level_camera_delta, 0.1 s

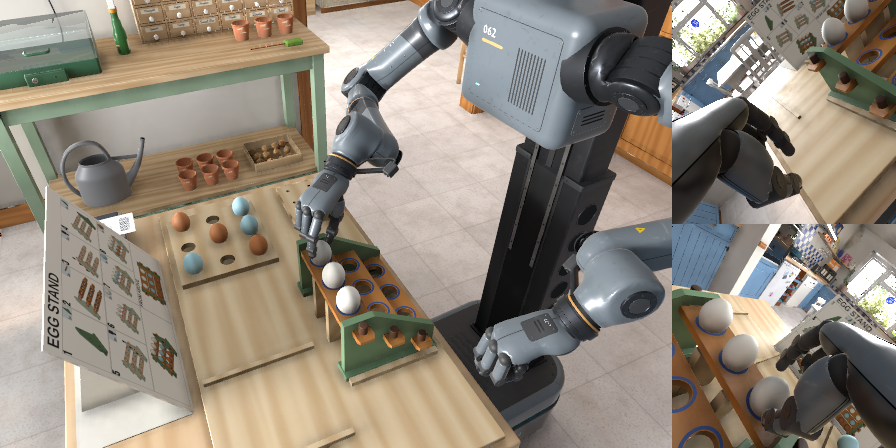R -45 638 721, -15 97 -21, -58 -26 -77, 29, tips 17 15 123, 26 78 125, 6 44 72, -13 40 65. L 231 658 446, -13 99 -3, 98 13 14, 10, tips 17 -27 123, 25 -64 125, 6 -44 75, -13 -40 66. Base. Camera 812, -1 63 77, 100 2 0

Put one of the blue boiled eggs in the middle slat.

R482483508503498503500t500500500i500499500m500500502r500500502 L500500500500500500499t500500500i500499500m500500500r500500500
